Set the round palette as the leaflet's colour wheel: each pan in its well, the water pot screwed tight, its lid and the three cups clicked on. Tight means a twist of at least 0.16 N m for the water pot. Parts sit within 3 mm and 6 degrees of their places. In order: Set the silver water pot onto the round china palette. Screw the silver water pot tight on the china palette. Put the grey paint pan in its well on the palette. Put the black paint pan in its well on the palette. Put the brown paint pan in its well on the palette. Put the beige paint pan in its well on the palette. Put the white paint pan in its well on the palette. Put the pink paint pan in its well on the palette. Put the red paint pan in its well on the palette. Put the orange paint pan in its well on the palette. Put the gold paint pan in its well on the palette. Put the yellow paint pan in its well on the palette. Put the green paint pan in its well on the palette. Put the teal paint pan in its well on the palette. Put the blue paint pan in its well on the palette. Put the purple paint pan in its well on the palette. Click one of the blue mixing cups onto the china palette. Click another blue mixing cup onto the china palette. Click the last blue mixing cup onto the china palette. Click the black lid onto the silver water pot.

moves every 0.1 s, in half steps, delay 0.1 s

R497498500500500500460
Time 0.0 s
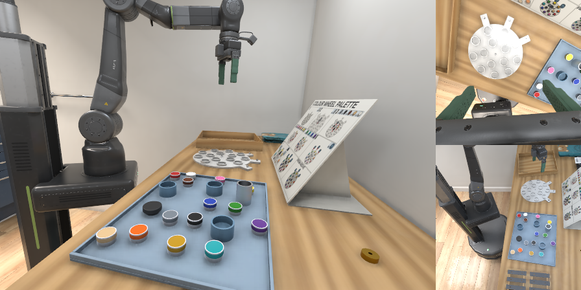C513 R508485439500600500531500405110e416422442

R498504491500498500460
R501514479500492500460
R505528455500484500460
R508542433499476498463
R508552417499472498500
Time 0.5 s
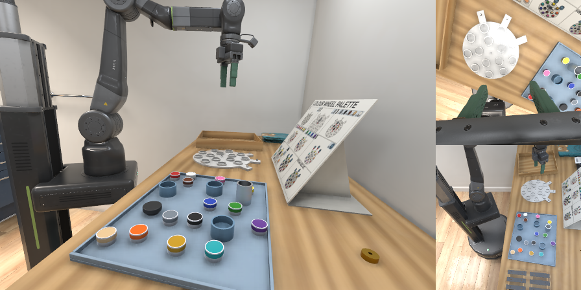C513 R510491430500600500542500409048e418423440

R507554413500470500500
R507556413500470500500
R510554413499470498500
R509554414499470498500
R509554414499470498500
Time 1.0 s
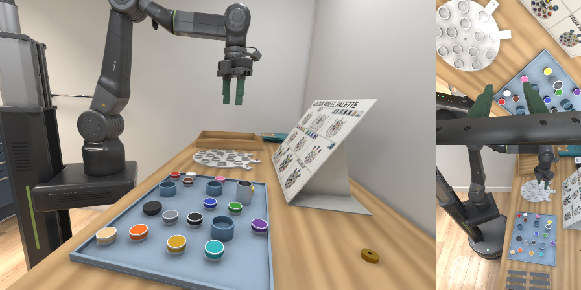C513 R513506407500600500565500424048e427425434

R509554414498470501500
R509554414498470501500
R509554414499470498500
R509554414499470498500
R509554414499470498500
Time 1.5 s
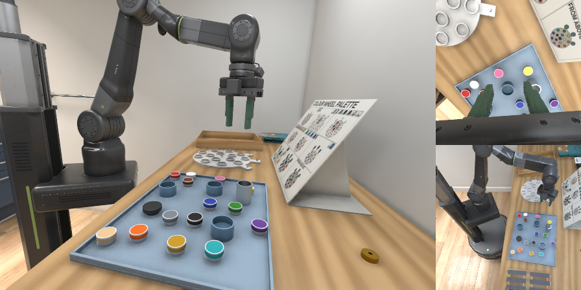C513 R516521384500600501584500445048e439431424

R509554414499470498500
R508550420499472498500
R507546428497474500500
R503538449497482500500
R502528470499490498500
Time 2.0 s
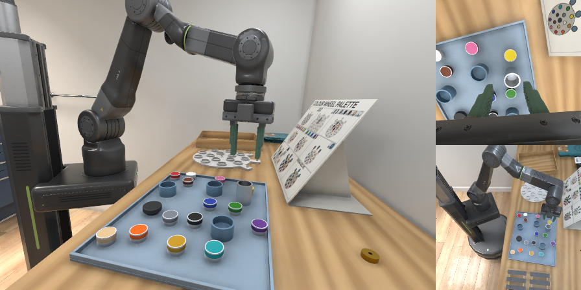C513 R519535363500600500595500467048e449439413

R500514487500496500500
R498504497500498500500
hold
hold
hold
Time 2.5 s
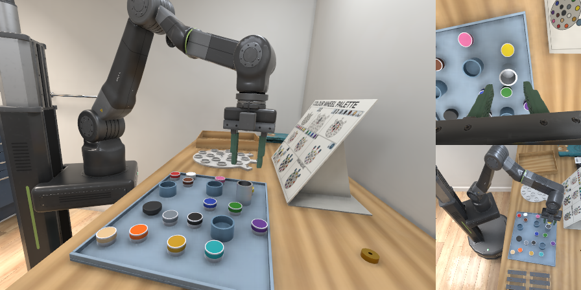C513 R519537362500600500595500469048e450440412

hold
hold
R497496502
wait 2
R498500501
R498512501
R497526502
R497540502
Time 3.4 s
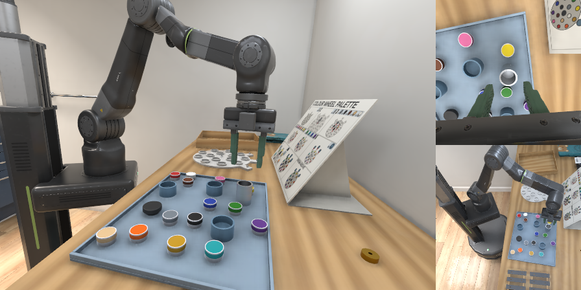C513 R518539362500600500595500469048e451441412

R498546501
R500548500
R498546501
R496538501
R498526501
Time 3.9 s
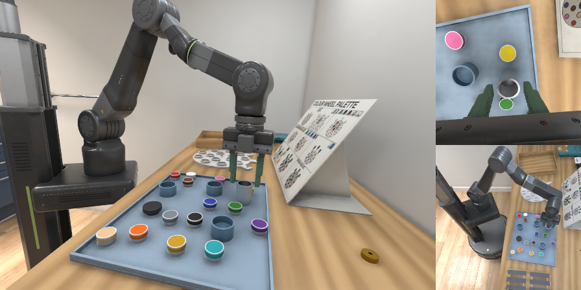C513 R519551362500600500595500469048e455444410

R498514501
hold
hold
hold
R497498500500500500460
R497498500500500500460
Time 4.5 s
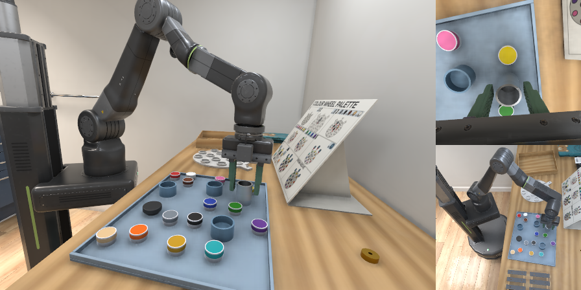C513 R518554362500600500595500469048e456445409

R498498501500500500460
hold
hold
R497498502500500500490
R497488502500500500490
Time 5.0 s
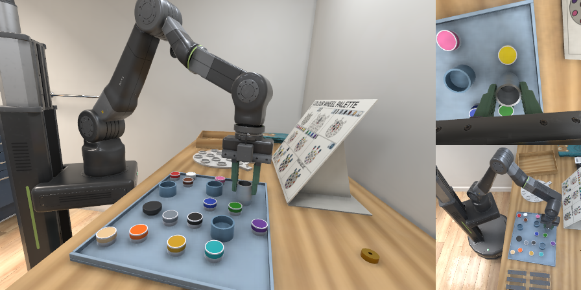C513 R519554362500600500595500469036e456445409

R498472501500500500490
R497462500
R497464500
R498474501
R498486501
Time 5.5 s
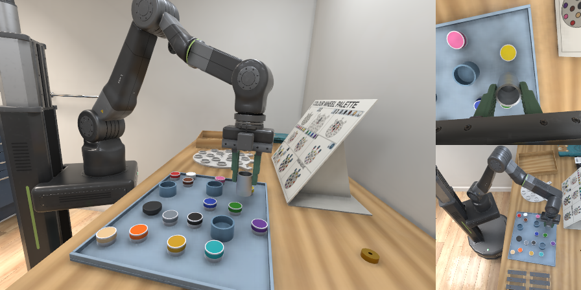C513 R518546362500600500595500469036e453443410

hold
hold
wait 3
R497486512499496498500
R495476529499490498500
R492476560500480500500
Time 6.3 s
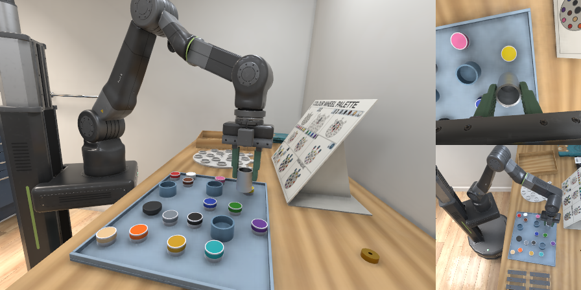C513 R518544365501600500596499472036e451441412

R488484588500472500500
R488492604500466500500
R488496607500464500500
R486498608501464502500
R486498608500464500500
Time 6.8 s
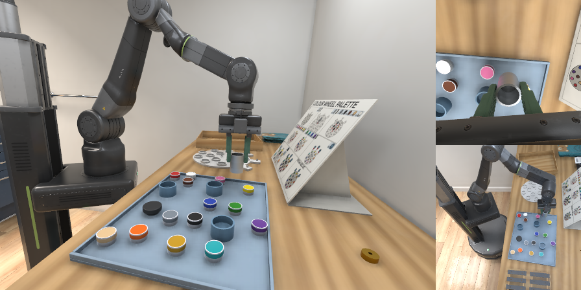C513 R515542391500600500600500502036e445434426

R488498607500466500500
R488498607502466499500
R488498607502464499500
R486498605501464502500
R488498607501464502500
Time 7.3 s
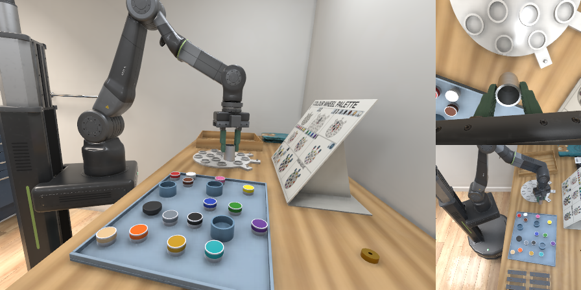C513 R511542422500600500593500537036e438430437

R488498607500464500500
R488498607502464499500
R486500605502466499500
R489506596500468500500
R491512581501472502500
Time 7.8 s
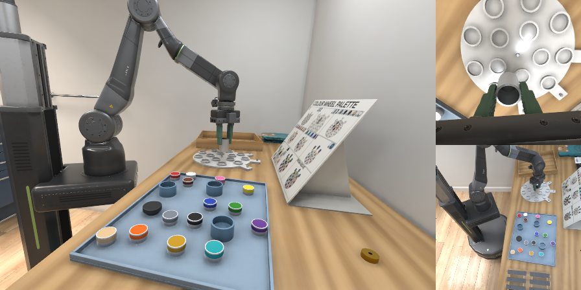C513 R508543447500600499578500563036e434428448

R493518552503482500500
R494518525502492499500
R496512508
hold
hold
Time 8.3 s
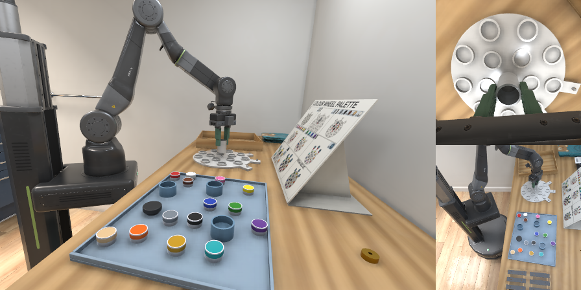C513 R507547454500600500573500569036e436429451

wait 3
R500498497
hold
hold
R497498500
hold
hold
R497504500
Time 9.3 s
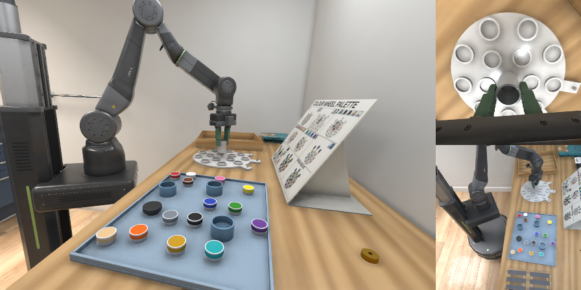C513 R508546454500600500573500569036e436429450

R499510498
R499512498
R499512498
R498514501
R498514501
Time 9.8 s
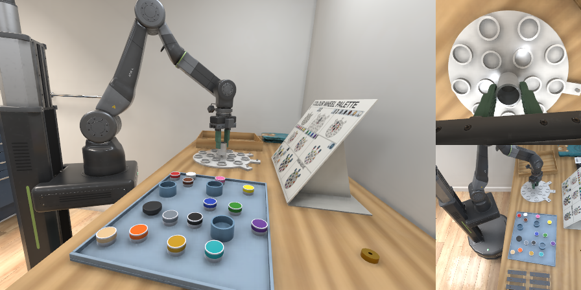C513 R508550454500600500573500569036e438430451

R499512498
R499508498
R499504498
hold
hold
R497504500500528500500
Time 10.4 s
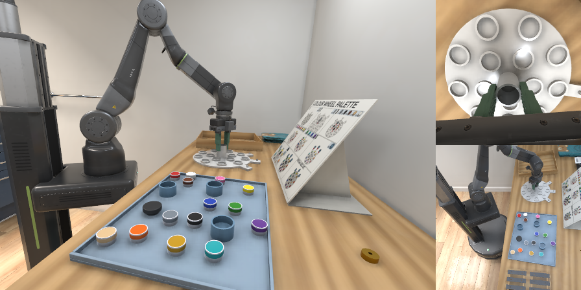C513 R508551454500600500573500569036e439431451

R497504500500558500500
R497504500500582500500
R499504498500596500500
R499504498500602500500
R499504498500604500500
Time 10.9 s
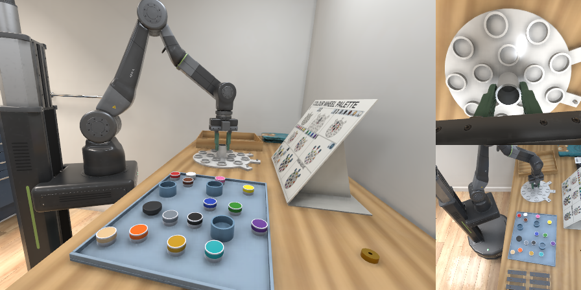C513 R508552454500600500600500503036e439431451

R499504498502606499500
R499504498502606499500
R499504498500606500500
R499504498500606500500
R499504498500606500500
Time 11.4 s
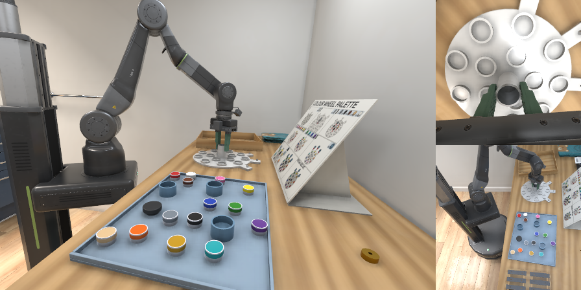C513 R508552454500600500559500419036e439431451

R499504498500604500500
R499504498502604499500
R499504498502606499500
R497504500500606500500
R497504500500606500500
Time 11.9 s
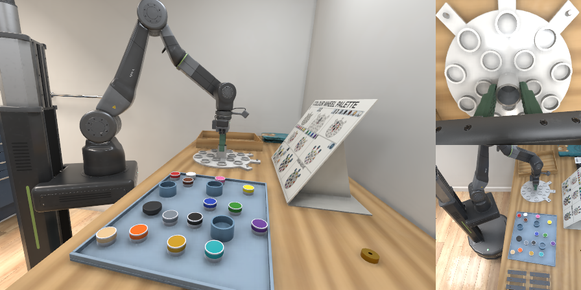C513 R508552454500600500468500405036e439431451

R497504500500606500500
R497504500500606500500
R497504500502604499500
R497504500502602499500
R497504500502590499500
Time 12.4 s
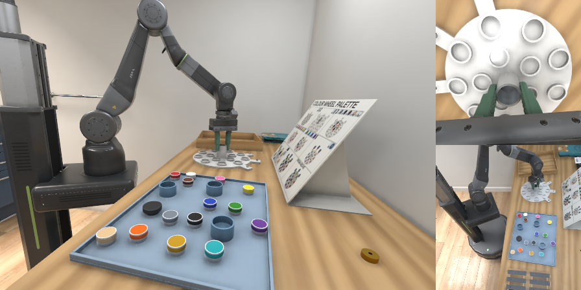C513 R508552454500600499404500471036e439431451

R497504500502572499500
R497504500502544499500
hold
hold
hold
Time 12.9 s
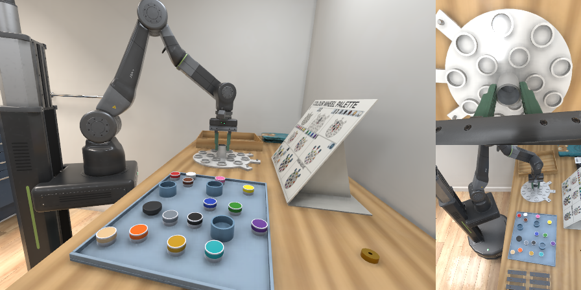C513 R508552454500600499400500505036e439431451

R497504500500500500514
R497504500500500500511
hold
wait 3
R500498500502486499500
R500498500500458500500
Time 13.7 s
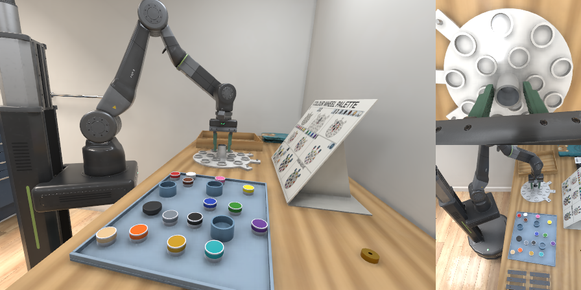C513 R508552454500600500400500504047e439431451

R499498498500430500500
R497498500500410500500
R497498500500398500500
R498498501500394500500
R500498500500394500500
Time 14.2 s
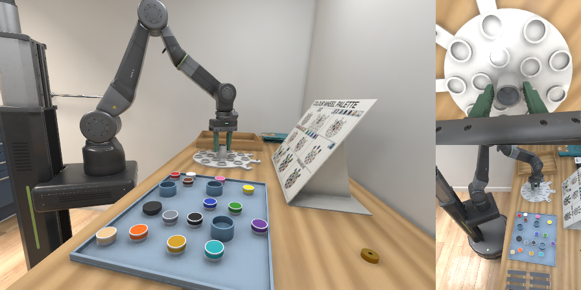C513 R508552454500600500424500435047e439431451

R499498498500394500500
R497500500500394500500
R497500500499394498500
R497498500499394498500
R497496500500394500500
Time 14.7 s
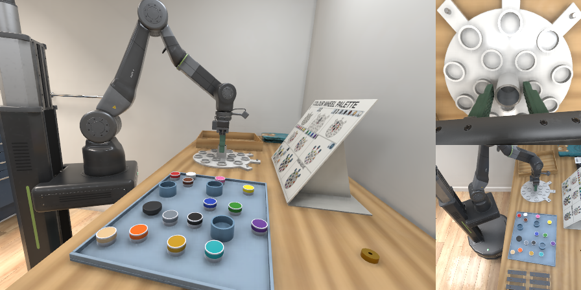C513 R508552454500600500521500402047e439431451

R498498501500394500500
R500498500500394500500
R499498498497392500500
R499498498499394498500
R498498501500394500500
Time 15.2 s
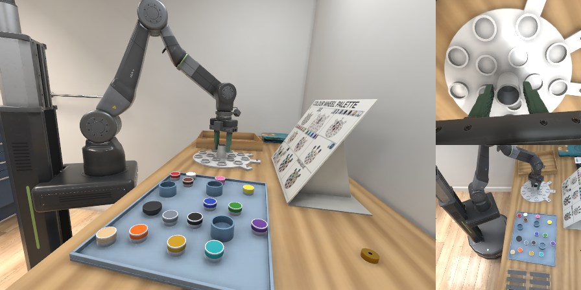C513 R508552454500600500589500455047e439431451

R498498501500394500500
R497498500500394500500
R497498500500394500500
R499498498499394498500
R500498500499392498500
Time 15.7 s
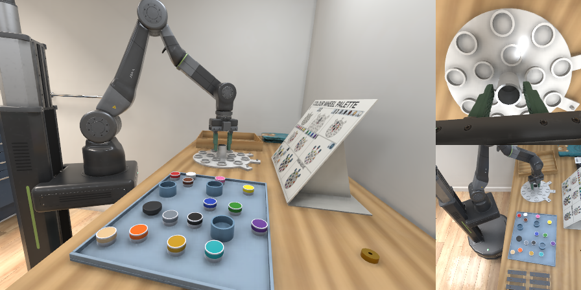C513 R508552454500600500587500549047e439431451

R498498501500392500500
R497498500500394500500
R497498500500404500500
R497498500500418500500
R500500500500442500500
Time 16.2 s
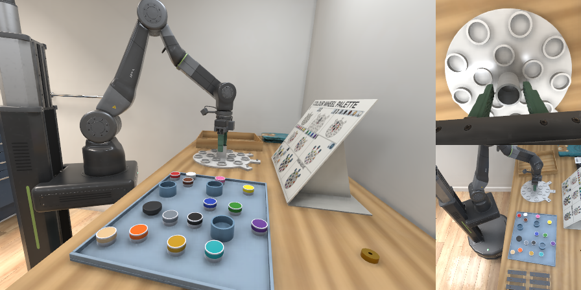C513 R508551454500600500506500600047e439431451

hold
R497498500500494500500
R497498500
hold
R499498498500500500460
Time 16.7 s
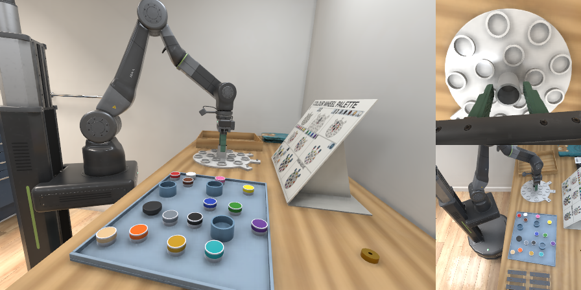C513 R508552454500600500494500600047e439431451

R497498500500500500460
R498498501499500498460
hold
R497500500500500500460
R497500500500500500490
R497500500500516500490
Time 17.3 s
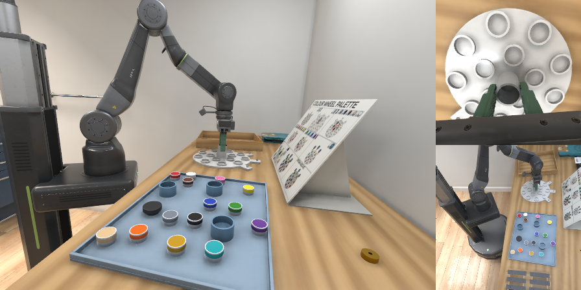C513 R508551454500600500494500600037e439431451

R497500500500542500490
R497500500500570500500
R497500500502592499500
R497500500502606499500
R497500500502610499500
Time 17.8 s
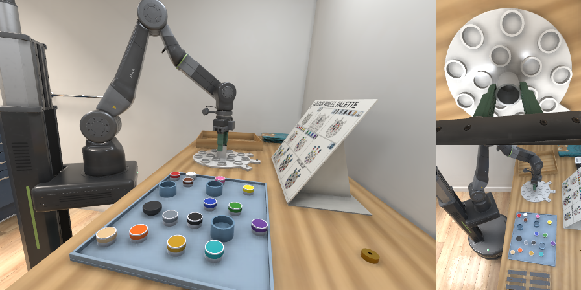C513 R508552454500600500557500582037e439431451

R497500500500610500500
R497500500502610499500
R497500500502610499500
R497502500502610499500
R497502500502610499500
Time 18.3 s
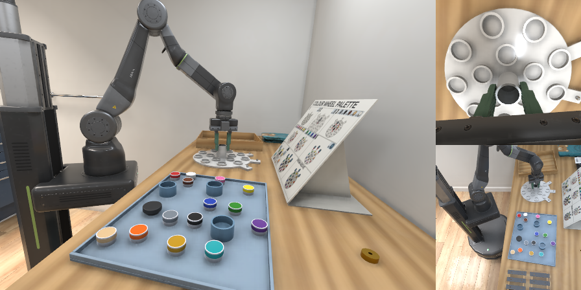C513 R508552454500600499600500495037e439431451

R497502500502610499500
R497502500502610499500
R497502500502610499500
R497502500502610499500
R497502500500610500500
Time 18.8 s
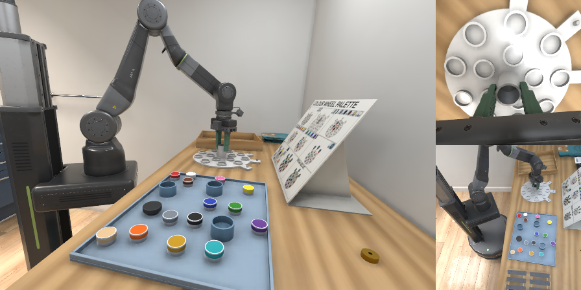C513 R508552454500600500548500412037e439431451

R497502500500610500500
R497502500502610499500
R497502500502610499500
R497504500500610500500
R497504500501610502500
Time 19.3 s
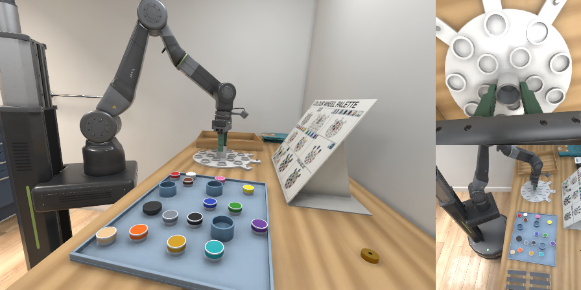C513 R508552454500600499451500413037e439431451

R497504500503610500500
R497504500502610499500
R497504500500610500500
R497504500500602500500
R497504500502584499500
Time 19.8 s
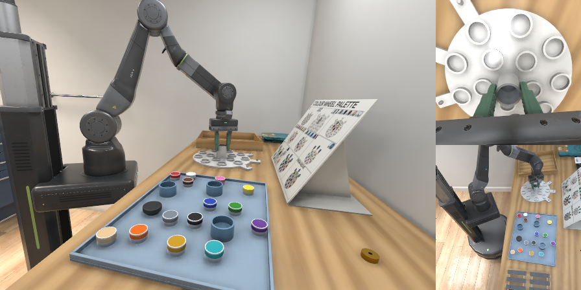C513 R508552454500600500400500493037e439431451

R497504500502556499500
R497504500500526500500
R497504500500508500500
hold
hold
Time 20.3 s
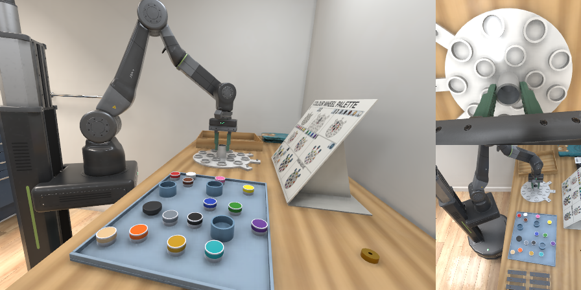C513 R508552454500600500402500520037e439431451

R497504500500498500514
R497504500500498500510
hold
hold
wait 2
R500498500500484500500
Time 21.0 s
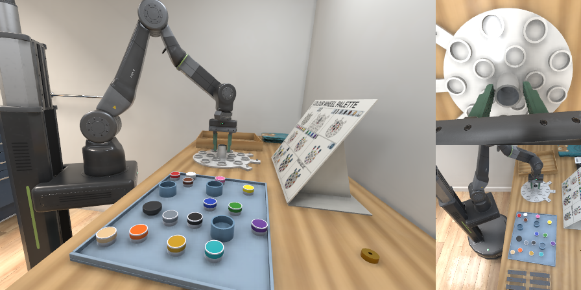C513 R508553454500600500402500519047e439431452

R500498500500458500500
R499498498500430500500
R497498500500408500500
R497498500500396500500
R498498501500390500500
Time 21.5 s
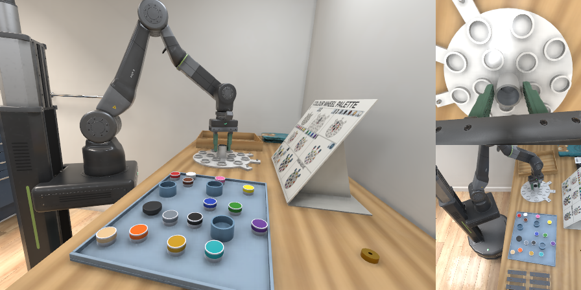C513 R508552454500600500411500454047e439431451

R500498500500390500500
R499498498500390500500
R497498500500390500500
R497498500500390500500
R498498501500390500500
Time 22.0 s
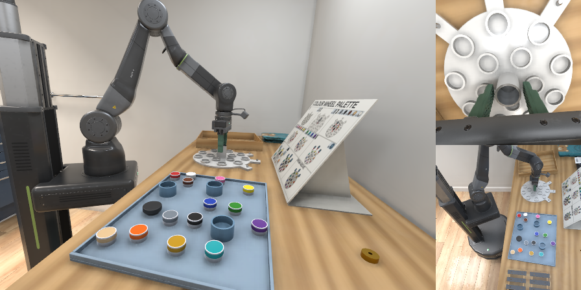C513 R508552454500600500492500400047e439431451

R499498498500390500500
R499498498499390498500
R497498500499390498500
R498498501500390500500
R498498501500390500500
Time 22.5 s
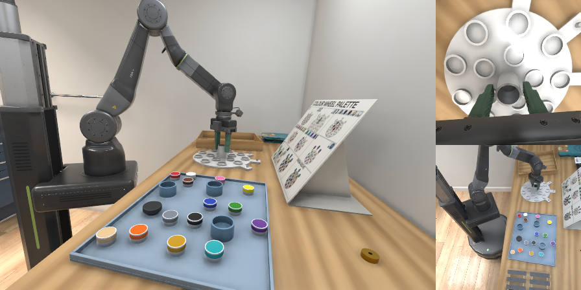C513 R508552454500600500581500441047e439431451

R499498498500392500500
R497498500499392498500
R499498498499390498500
R498498501500390500500
R500498500500390500500
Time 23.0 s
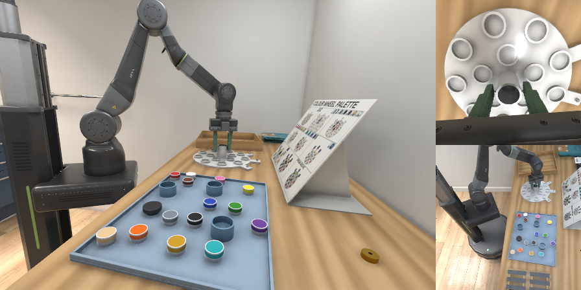C513 R508552454500600500593500537047e439431451

R497498500500390500500
R497498500499390498500
R497498500499390498500
R500498500500400500500
R500498500500416500500
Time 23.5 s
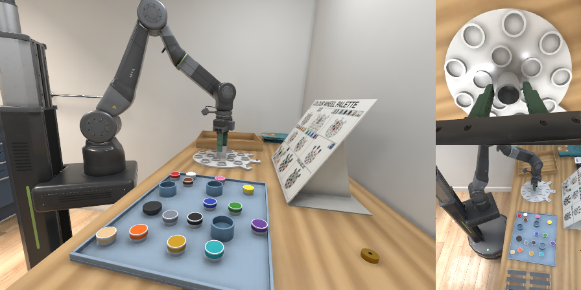C513 R508552454500600500520500598047e439431451

R497500500500442500500
R497498500500474500500
R497498500500494500500
hold
hold
hold
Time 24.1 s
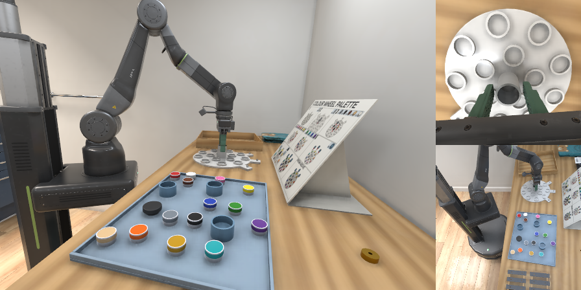C513 R508552454500600500494500600047e439431451

R500498500500500500460
R500498500500500500460
R499500498500500500460
R497500500500500500463
R497500500500506500500
R497500500500528500500
